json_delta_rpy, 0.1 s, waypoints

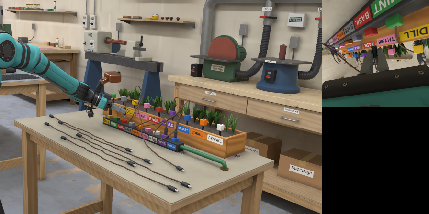R 898 32 97, 63 -67 -38, 73 69 0, 13. Camera -398 -1068 505, 81 55 -22, 57 -82 6

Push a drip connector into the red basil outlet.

{"arm": {"position": {"x": 1.5, "y": -0.2, "z": -7.1}, "rotation": {"roll": 0.0, "pitch": 0.1, "yaw": 0.0}, "grip": 0.00}}
